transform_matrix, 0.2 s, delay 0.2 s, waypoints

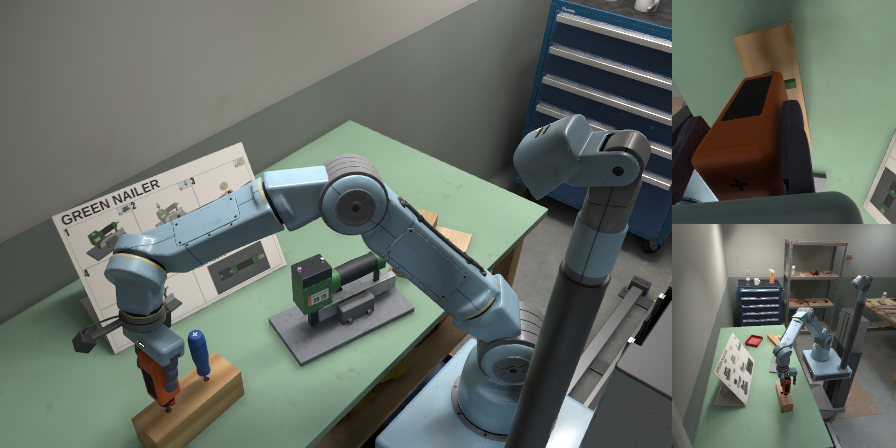R 476 453 188, -2 19 -98, 100 4 -1, 60. Base. Camera -189 726 1016, 52 -57 -64, -74 -67 0
matrix: -0.033 0.999 -0.016 0.476 0.981 0.035 0.193 0.453 0.194 -0.009 -0.981 0.188; gripper: 0.060
base: 0.000 0.000 0.000

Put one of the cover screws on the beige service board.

matrix: -0.022 1.000 -0.013 0.483 0.981 0.024 0.190 0.446 0.191 -0.008 -0.982 0.238
